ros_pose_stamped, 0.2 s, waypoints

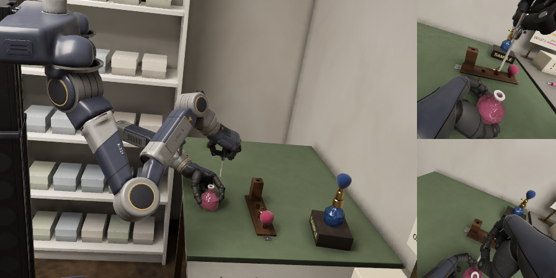R 515 -130 180, 11 33 -94, 98 -20 4, 1, tips 18 34 106, 18 56 108, 7 44 63, -10 42 56, -22 42 51. L 487 -129 29, 3 -82 -58, -100 -4 0, 52, tips 15 -12 124, 24 -79 125, 7 -79 125, -10 -43 56, -22 -41 51. Base. Camera 92 -1174 697, 31 87 -38, 95 -28 11
right_pose: {position: {x: 0.5148, y: -0.1296, z: 0.1800}, orientation: {x: -0.761, y: -0.625, z: -0.147, w: 0.093}}
right_gripper: {position: 0.0014}
right_thumb: {thumb_x: 0.0175, thumb_y: 0.0339, thumb_z: 0.1063}
right_index: {index_x: 0.0184, index_y: 0.0562, index_z: 0.1084}
right_middle: {middle_x: 0.0066, middle_y: 0.0445, middle_z: 0.0627}
right_ring: {ring_x: -0.0104, ring_y: 0.0416, ring_z: 0.0562}
right_little: {little_x: -0.0219, little_y: 0.0420, little_z: 0.0513}
left_pose: {position: {x: 0.4866, y: -0.1293, z: 0.0290}, orientation: {x: 0.641, y: -0.614, z: 0.332, w: 0.320}}
left_gripper: {position: 0.0520}
left_thumb: {thumb_x: 0.0151, thumb_y: -0.0124, thumb_z: 0.1244}
left_index: {index_x: 0.0238, index_y: -0.0794, index_z: 0.1251}
left_middle: {middle_x: 0.0069, middle_y: -0.0794, middle_z: 0.1252}
left_ring: {ring_x: -0.0099, ring_y: -0.0427, ring_z: 0.0559}
left_little: {little_x: -0.0217, little_y: -0.0413, little_z: 0.0509}
base: {forward: 0.0000, left: 0.0000, turn_left: 0.000}

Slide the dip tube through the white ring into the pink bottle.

right_pose: {position: {x: 0.4915, y: -0.1327, z: 0.1666}, orientation: {x: -0.760, y: -0.626, z: -0.144, w: 0.095}}
right_gripper: {position: 0.0000}
right_thumb: {thumb_x: 0.0172, thumb_y: 0.0387, thumb_z: 0.1034}
right_index: {index_x: 0.0195, index_y: 0.0503, index_z: 0.1047}
right_middle: {middle_x: 0.0066, middle_y: 0.0453, middle_z: 0.0628}
right_ring: {ring_x: -0.0102, ring_y: 0.0434, ring_z: 0.0554}
right_little: {little_x: -0.0215, little_y: 0.0421, little_z: 0.0511}
left_pose: {position: {x: 0.4872, y: -0.1285, z: 0.0289}, orientation: {x: 0.640, y: -0.614, z: 0.335, w: 0.318}}
left_gripper: {position: 0.0375}
left_thumb: {thumb_x: 0.0174, thumb_y: -0.0454, thumb_z: 0.1172}
left_index: {index_x: 0.0225, index_y: -0.0629, index_z: 0.1222}
left_middle: {middle_x: 0.0062, middle_y: -0.0628, middle_z: 0.1210}
left_ring: {ring_x: -0.0100, ring_y: -0.0430, ring_z: 0.0558}
left_little: {little_x: -0.0210, little_y: -0.0405, little_z: 0.0516}
base: {forward: 0.0002, left: 0.0003, turn_left: 0.001}
